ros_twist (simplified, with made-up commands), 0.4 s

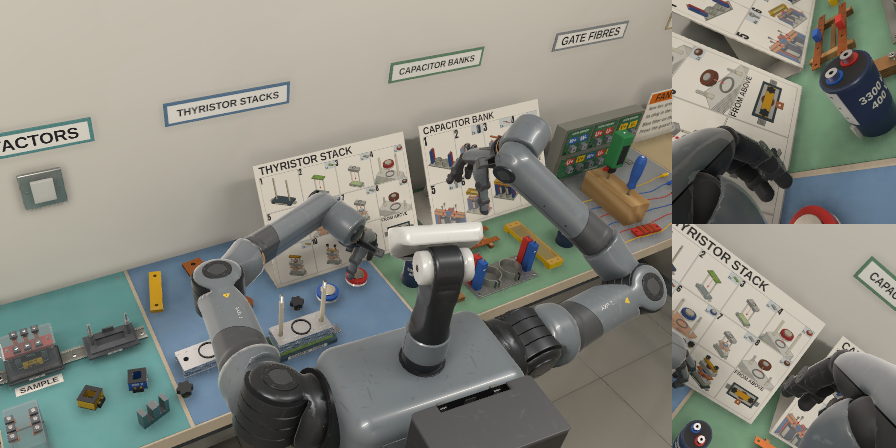R 460 -352 320, 0 0 -100, 100 0 0, 96, tips 17 -13 122, 29 106 123, 6 107 125, -18 107 121. L 585 -175 59, 6 4 -100, -65 76 0, 68, tips 17 -4 124, 27 -88 125, 6 -89 124, -13 -40 66. Base. Camera -465 414 1126, 70 -35 -62, -39 -92 7

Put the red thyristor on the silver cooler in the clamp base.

right_twist: {linear: {x: 0.000, y: 0.000, z: 0.000}, angular: {x: 0.00, y: 0.00, z: 0.00}}
right_gripper: {position: 0.096}
right_thumb: {thumb_x: 0.000, thumb_y: 0.000, thumb_z: 0.000}
right_index: {index_x: 0.000, index_y: 0.000, index_z: 0.000}
right_middle: {middle_x: 0.000, middle_y: 0.000, middle_z: 0.000}
right_ring: {ring_x: 0.000, ring_y: 0.000, ring_z: 0.000}
left_twist: {linear: {x: 0.003, y: 0.000, z: -0.018}, angular: {x: 0.01, y: 0.01, z: -0.01}}
left_gripper: {position: 0.068}
left_thumb: {thumb_x: 0.000, thumb_y: 0.000, thumb_z: 0.000}
left_index: {index_x: 0.000, index_y: 0.000, index_z: 0.000}
left_middle: {middle_x: 0.000, middle_y: 0.000, middle_z: 0.000}
left_ring: {ring_x: 0.000, ring_y: 0.000, ring_z: 0.000}
cmd_vel: {linear: {x: 0.000, y: 0.000}, angular: {z: 0.000}}
